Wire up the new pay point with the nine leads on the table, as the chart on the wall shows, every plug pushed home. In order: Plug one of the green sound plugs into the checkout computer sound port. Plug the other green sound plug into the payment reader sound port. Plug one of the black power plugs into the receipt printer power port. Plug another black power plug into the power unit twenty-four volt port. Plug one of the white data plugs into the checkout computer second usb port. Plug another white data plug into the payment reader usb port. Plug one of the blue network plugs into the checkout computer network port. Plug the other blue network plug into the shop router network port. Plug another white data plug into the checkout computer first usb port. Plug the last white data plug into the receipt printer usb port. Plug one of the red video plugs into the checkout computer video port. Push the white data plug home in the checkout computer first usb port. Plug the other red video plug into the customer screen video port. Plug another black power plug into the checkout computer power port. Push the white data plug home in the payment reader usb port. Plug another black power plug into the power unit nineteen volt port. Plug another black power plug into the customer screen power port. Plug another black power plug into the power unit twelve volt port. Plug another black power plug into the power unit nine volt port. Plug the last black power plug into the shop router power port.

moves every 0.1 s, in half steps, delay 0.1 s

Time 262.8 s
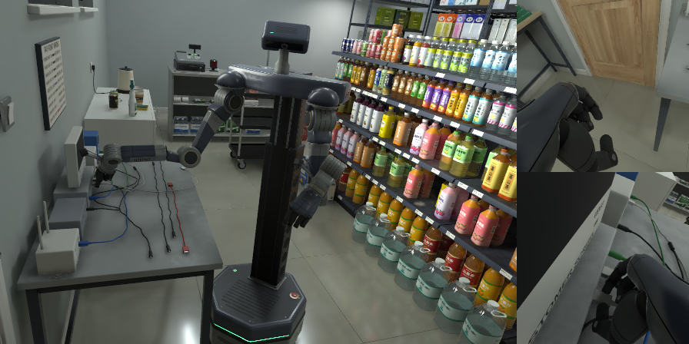C521 R343676614467594493472498596005t516534606i518561608m507546562r490544556l478542551e441634621 L541645514469594515546501589012t518472607i517433608m506457574r490460566l479461560e574649586

R506498502t505523485
R509498501
hold
hold
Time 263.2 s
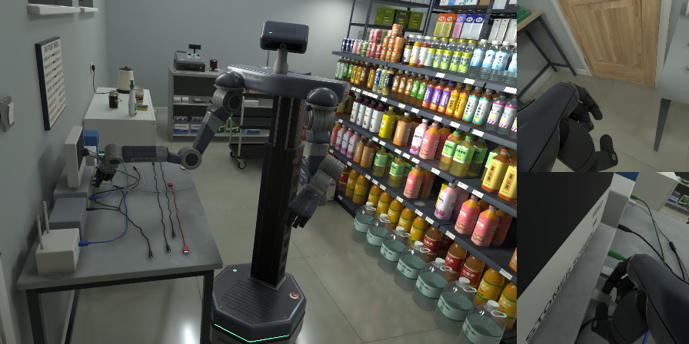C521 R344676614467594492471498596005t517533606i518561608m507546562r490544556l478542551e442636621 L540645514470594515546501589012t518472607i517433608m506457574r490460566l479461560e574649586

hold
Rt502521486i505479485
Rt502520487i505480486
Rt501518489i504482488
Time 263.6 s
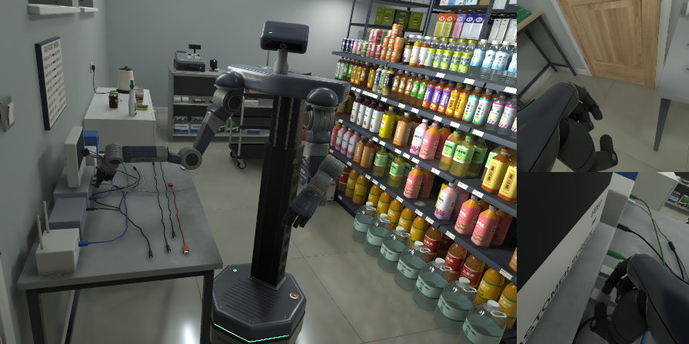C521 R344676614467594492471498596005t518533606i518560608m507546562r490544556l478542551e442635621 L540645514470594515546501589012t518472607i517433608m506457574r490460566l479461560e574649586

Rt500516490i503484490
Rt500513492i503486492
R502498501t500515490i502484490
R497498498t501517489i501482488
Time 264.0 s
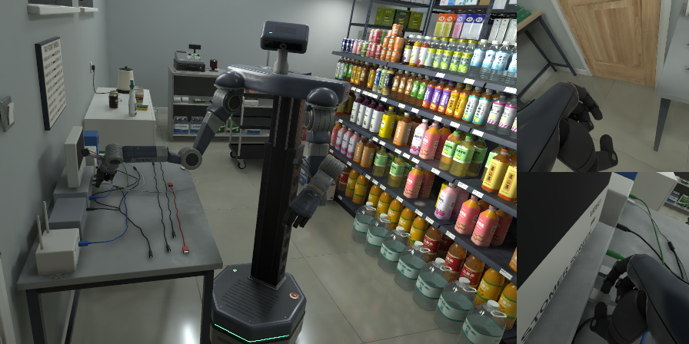C521 R344676615467594492472498596004t518534606i521560608m507546562r490544556l478542551e442635622 L540645515470594515546501589012t518472607i517433608m506457574r490460566l479461560e574649586

R490496493t501515492i500483489
Rt501506498i499493497
Rt502499500i501500500
R494498495t502497500i501502500
